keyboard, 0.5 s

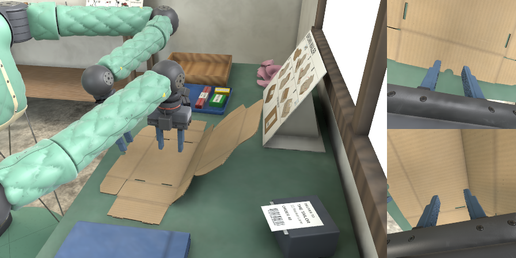R -68 568 878, 0 100 2, 97 0 -25, 46. L -210 605 953, 30 95 -7, -23 0 -97, 41. Base. Camera 650, 0 51 86, 100 1 0

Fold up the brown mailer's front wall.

R> d1 f66 w9 k1 L> a27 f31 w7 i3 q1 j14
